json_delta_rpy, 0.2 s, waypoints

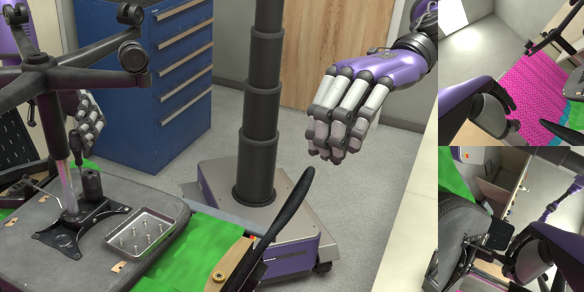R 432 -733 908, 97 -3 -23, 5 99 9, 26, tips 26 55 217, 36 106 219, 7 109 219, -22 104 212, -48 107 191. L 952 -255 1123, 31 -46 -83, -19 83 -53, 30, tips 26 -54 218, 37 -110 219, 7 -110 219, -22 -111 213, -48 -115 191. Camera 1647 -705 1605, -81 26 -52, 29 96 2

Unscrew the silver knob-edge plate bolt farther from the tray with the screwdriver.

{"right": {"position": {"x": -0.4, "y": -0.8, "z": 7.3}, "rotation": {"roll": 0.0, "pitch": 0.1, "yaw": -2.3}, "grip": 0.07, "thumb": {"thumb_x": 4.1, "thumb_y": 27.9, "thumb_z": -9.0}, "index": {"index_x": -0.9, "index_y": -19.9, "index_z": -6.9}, "middle": {"middle_x": 0.3, "middle_y": -4.1, "middle_z": -1.7}, "ring": {"ring_x": 0.5, "ring_y": -3.5, "ring_z": -1.3}, "little": {"little_x": -0.2, "little_y": 0.8, "little_z": 0.0}}, "left": {"position": {"x": 0.5, "y": -0.7, "z": -0.7}, "rotation": {"roll": 0.1, "pitch": 0.0, "yaw": 0.0}, "thumb": {"thumb_x": 0.1, "thumb_y": 0.0, "thumb_z": 0.0}, "index": {"index_x": 0.0, "index_y": -0.4, "index_z": 0.4}, "middle": {"middle_x": 0.0, "middle_y": -0.2, "middle_z": 0.1}, "ring": {"ring_x": 0.0, "ring_y": 0.1, "ring_z": 0.0}, "little": {"little_x": 0.1, "little_y": -0.5, "little_z": -0.1}}}
